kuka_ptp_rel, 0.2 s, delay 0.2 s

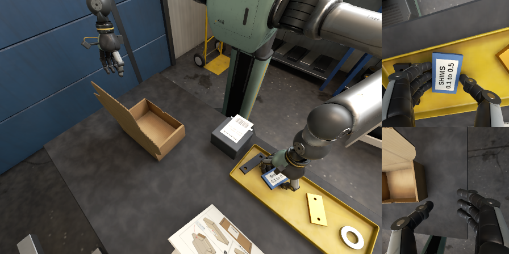R joints 127 49 -120 104 -66 17 -125, 589 -251 178, 25 17 -95, 4 -98 -17, 47, tips 0 -33 144, 23 31 146, 0 32 147, -23 31 146. L joints 120 72 -130 101 -76 6 9, 461 477 21, 0 0 -100, 31 95 0, 54, tips 0 37 145, 23 -34 146, 0 -35 146, -23 -35 146. Torso joints 713. Base. Camera 796 423 632, -38 -42 -82, -69 72 -5

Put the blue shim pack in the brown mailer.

R: PTP_REL {A1 0.03, A2 0.04, A3 0.01, A4 0.06, A5 -0.01, A6 -0.01, A7 0.02}
R: GRIP(47.5)
L: PTP_REL {A1 0.22, A2 0.08, A3 0.10, A4 0.06, A5 -0.29, A6 0.06, A7 -0.03}
L: GRIP(34.8)
L: SET_thumb({thumb_x 0.0, thumb_y -5.9, thumb_z -2.6})
L: SET_index({index_x 0.0, index_y 4.9, index_z -1.0})
L: SET_middle({middle_x 0.0, middle_y 4.8, middle_z -1.1})
L: SET_ring({ring_x 0.0, ring_y 4.4, ring_z -1.1})
